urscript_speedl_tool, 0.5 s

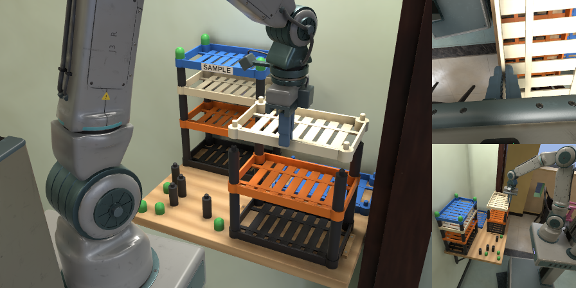R 125 429 811, 0 100 0, 46 0 89, 4. Base. Camera 1473, -1 47 88, 100 3 0

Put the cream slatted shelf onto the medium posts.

speedl(in_tool([0.003, -0.002, 0.015, -0.02, -0.03, 0.00]), a=5)
rq_move(255)
set_base([0.000, 0.000, 0.000])
